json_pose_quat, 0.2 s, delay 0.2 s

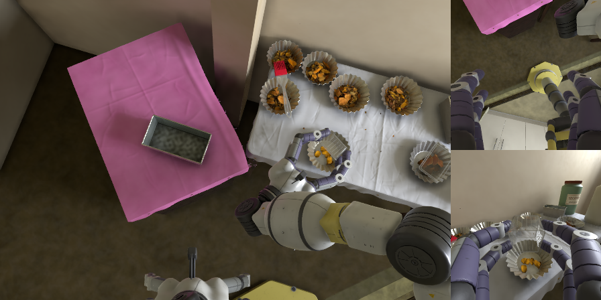R 776 -267 863, 45 -88 -16, -89 -46 0, 65, tips 29 -43 234, 29 47 234, -29 48 234, -29 -47 234. L 484 218 1061, 0 0 -100, -25 -97 0, 202, tips 29 117 235, 29 -117 235, -29 -117 235, -29 117 235. Camera 625 120 2039, 18 -5 -98, -24 -97 1
{"right": {"position": [0.776, -0.267, 0.863], "rotation": [0.339, 0.649, -0.396, 0.554], "gripper": 0.065, "thumb": [0.029, -0.043, 0.234], "index": [0.029, 0.047, 0.234], "middle": [-0.029, 0.048, 0.234], "ring": [-0.029, -0.047, 0.234]}, "left": {"position": [0.484, 0.218, 1.061], "rotation": [0.000, -0.992, 0.124, 0.000], "gripper": 0.202, "thumb": [0.029, 0.117, 0.235], "index": [0.029, -0.117, 0.235], "middle": [-0.029, -0.117, 0.235], "ring": [-0.029, 0.117, 0.235]}}

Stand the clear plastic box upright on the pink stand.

{"right": {"position": [0.777, -0.215, 0.876], "rotation": [0.298, 0.700, -0.475, 0.441], "gripper": 0.050, "thumb": [0.029, -0.039, 0.233], "index": [0.029, 0.040, 0.232], "middle": [-0.029, 0.036, 0.232], "ring": [-0.029, -0.037, 0.232]}, "left": {"position": [0.484, 0.218, 1.060]}}
